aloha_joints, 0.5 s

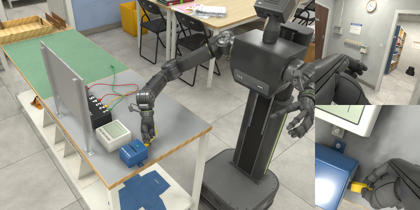R joints 54 33 -54 75 74 -69 138, 631 -126 44, 36 85 -39, -7 -39 -92, 0, tips 15 43 100, 18 58 107, 3 51 107, -9 32 49, -18 32 45. L joints -13 86 39 138 39 -67 121, 488 339 397, 81 -35 -46, -52 -79 -32, 81, tips 13 10 103, 18 -89 104, 3 -89 105, -11 -90 102, -24 -88 86. Torso joints 676. Base. Camera 1151 598 912, -50 -63 -60, -79 62 1
[-0.228, 1.509, 0.689, 2.407, 0.678, -1.172, 2.104, 1.00, 0.013, 0.010, 0.103, 0.018, -0.089, 0.104, 0.003, -0.089, 0.105, -0.011, -0.090, 0.102, -0.024, -0.088, 0.086, 0.945, 0.584, -0.939, 1.308, 1.291, -1.200, 2.412, 0.00, 0.015, 0.043, 0.100, 0.018, 0.058, 0.107, 0.003, 0.051, 0.107, -0.009, 0.032, 0.049, -0.018, 0.032, 0.045, 0.676, 0.000, 0.000, 0.000]

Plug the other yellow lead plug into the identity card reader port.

[-0.228, 1.509, 0.689, 2.406, 0.678, -1.171, 2.104, 1.00, 0.013, 0.010, 0.103, 0.018, -0.089, 0.104, 0.003, -0.089, 0.105, -0.011, -0.090, 0.102, -0.024, -0.088, 0.086, 0.949, 0.572, -0.943, 1.307, 1.284, -1.201, 2.423, 0.00, 0.018, 0.065, 0.084, 0.018, 0.047, 0.104, 0.004, 0.040, 0.102, -0.008, 0.032, 0.049, -0.017, 0.032, 0.045, 0.676, 0.000, 0.000, 0.000]
